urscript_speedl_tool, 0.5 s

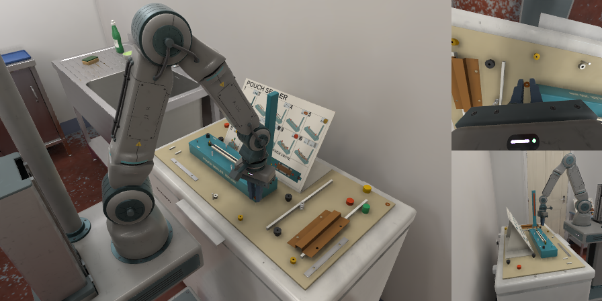R 49 674 696, 1 100 0, -82 1 57, 12. Base. Camera 764, -4 58 81, 100 6 0

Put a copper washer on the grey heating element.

speedl(in_tool([-0.120, 0.160, -0.042, 0.02, -0.03, 1.30]), a=5)
rq_move(234)
set_base([0.000, 0.000, 0.000])
